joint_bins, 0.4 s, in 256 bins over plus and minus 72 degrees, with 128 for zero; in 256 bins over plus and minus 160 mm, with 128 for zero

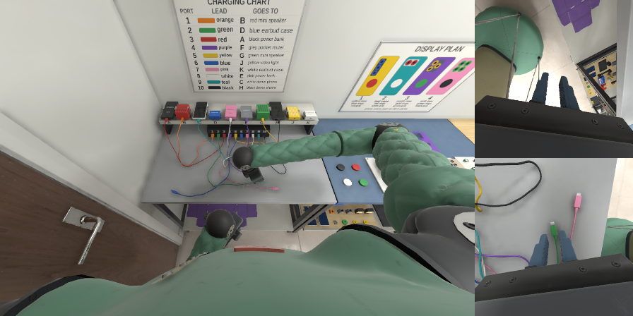R joints 57 43 -95 127 49 -107 168, 492 -179 853, 6 -40 -92, -99 -15 0, 22. L joints -22 10 -41 138 1 -104 80, 277 -31 812, 4 -23 -97, 63 -75 20, 21. Torso joints 801. Base. Head -9 54. Camera 129 -14 1550, 57 -9 -81, -16 -99 0

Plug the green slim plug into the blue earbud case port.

125 128 127 124 124 131 127 50 128 128 128 128 128 128 128 49 128 128 128 128 128 128
